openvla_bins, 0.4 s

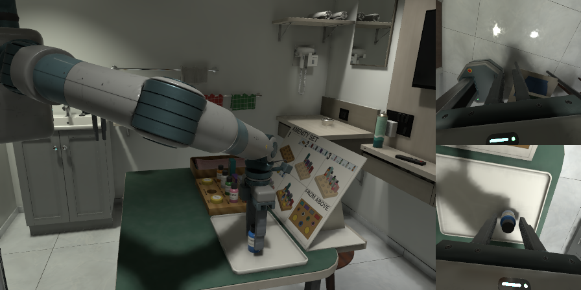R 100 254 860, -2 96 28, 24 28 -93, 56. L -547 -35 1472, -2 96 28, 79 -15 60, 22. Base. Camera 525, 2 -96 -28

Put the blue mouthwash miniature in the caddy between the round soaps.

128 128 128 128 128 128 93 128 128 128 128 128 128 43 128 128 128
